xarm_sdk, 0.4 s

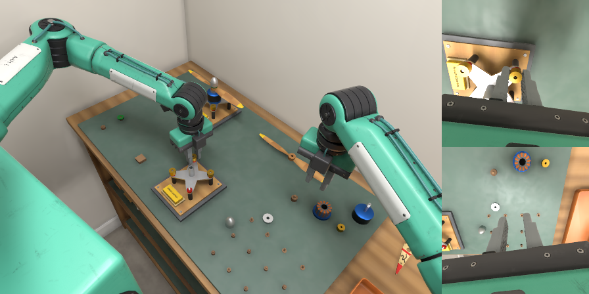R 563 -238 216, -1 0 -100, -2 -100 0, 25. L 524 101 87, 0 0 -100, 97 -24 0, 19. Base. Camera 109 -305 769, 54 40 -74, 61 -79 1
right.set_servo_cartesian([562.9, -238.3, 215.6, 179.9, 0.3, -1.3])
right.set_gripper_position(190)
left.set_servo_cartesian([524.2, 101.3, 86.8, -179.9, -0.1, 76.3])
left.set_gripper_position(145)
base.move(0.0, 0.0, 0.0)

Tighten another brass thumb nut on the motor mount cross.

right.set_servo_cartesian([563.0, -238.1, 215.6, 179.8, 0.3, -1.3])
left.set_servo_cartesian([525.1, 102.1, 87.1, -179.9, 0.0, 24.1])
left.set_gripper_position(0)
base.move(0.0, -0.1, 0.0)
